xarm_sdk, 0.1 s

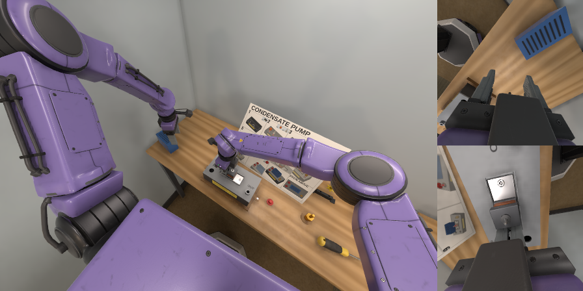R 407 146 94, 0 0 -100, -99 14 0, 10. L 431 427 151, 0 0 -100, 89 45 0, 60. Base. Camera 116 34 688, 54 27 -80, 45 -89 0
right.set_servo_cartesian([407.1, 145.6, 93.9, 180.0, 0.0, -97.9])
right.set_gripper_position(87)
left.set_servo_cartesian([430.8, 426.8, 150.9, -180.0, 0.1, 116.8])
left.set_gripper_position(540)
base.move(0.0, 0.0, 0.0)

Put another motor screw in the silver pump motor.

right.set_servo_cartesian([407.0, 145.4, 94.0, 180.0, 0.0, -97.9])
right.set_gripper_position(222)
base.move(-0.1, 0.0, 0.0)
